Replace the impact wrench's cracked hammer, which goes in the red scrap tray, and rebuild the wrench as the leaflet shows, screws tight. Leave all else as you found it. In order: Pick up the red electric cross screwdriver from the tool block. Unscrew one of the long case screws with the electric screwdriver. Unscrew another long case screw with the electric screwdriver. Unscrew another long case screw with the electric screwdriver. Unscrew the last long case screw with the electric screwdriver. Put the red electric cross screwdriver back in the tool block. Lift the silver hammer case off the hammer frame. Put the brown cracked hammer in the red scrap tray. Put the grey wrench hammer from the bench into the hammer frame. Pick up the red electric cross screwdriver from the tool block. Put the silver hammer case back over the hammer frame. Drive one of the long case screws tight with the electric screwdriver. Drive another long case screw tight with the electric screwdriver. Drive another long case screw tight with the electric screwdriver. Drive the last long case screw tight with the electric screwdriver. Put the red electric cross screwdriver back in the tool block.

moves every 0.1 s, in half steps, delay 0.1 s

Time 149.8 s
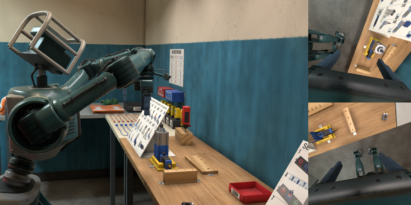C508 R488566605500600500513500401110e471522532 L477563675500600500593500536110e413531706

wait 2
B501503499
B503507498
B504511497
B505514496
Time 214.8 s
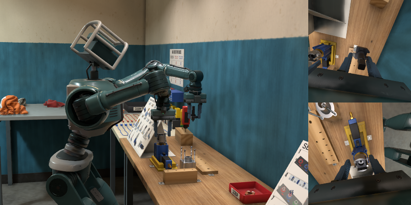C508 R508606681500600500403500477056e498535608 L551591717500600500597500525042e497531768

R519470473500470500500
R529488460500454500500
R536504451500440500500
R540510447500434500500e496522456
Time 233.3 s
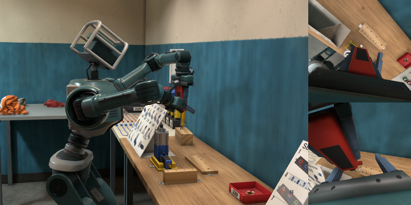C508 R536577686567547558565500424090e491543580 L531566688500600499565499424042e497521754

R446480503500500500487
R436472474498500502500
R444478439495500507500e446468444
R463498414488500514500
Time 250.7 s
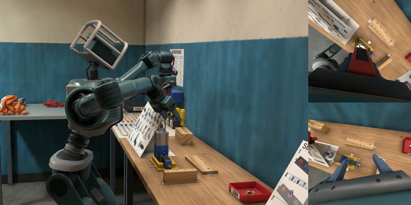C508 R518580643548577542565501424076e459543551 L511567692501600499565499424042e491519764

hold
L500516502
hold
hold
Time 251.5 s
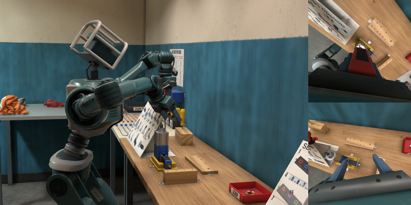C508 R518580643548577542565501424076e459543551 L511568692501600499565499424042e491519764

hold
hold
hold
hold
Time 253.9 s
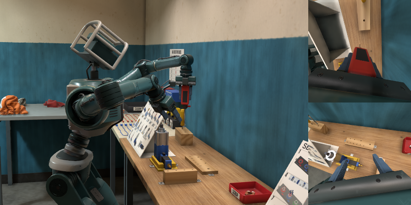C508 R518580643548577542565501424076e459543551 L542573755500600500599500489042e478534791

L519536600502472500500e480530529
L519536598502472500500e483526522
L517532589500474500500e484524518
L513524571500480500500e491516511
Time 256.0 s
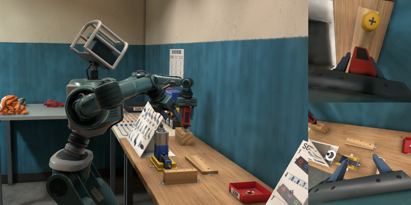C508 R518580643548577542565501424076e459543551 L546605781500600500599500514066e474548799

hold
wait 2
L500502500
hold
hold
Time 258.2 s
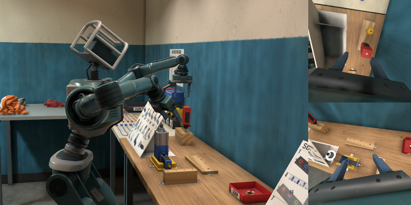C508 R518580643548577542565501424076e459543552 L538572782500600500599500514066e469539799

hold
hold
hold
hold
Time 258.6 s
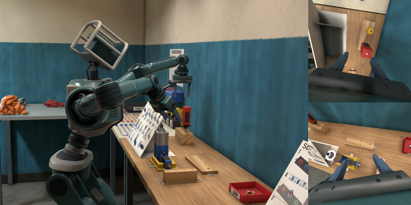C508 R518580643548577542565501424076e459543552 L538572781500600500599500514066e470539799

hold
hold
hold
hold
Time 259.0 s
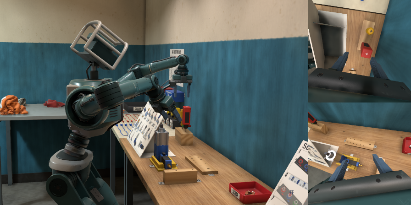C508 R518580643548577542565501424076e459543552 L538572781500600500599500514066e470539799

done
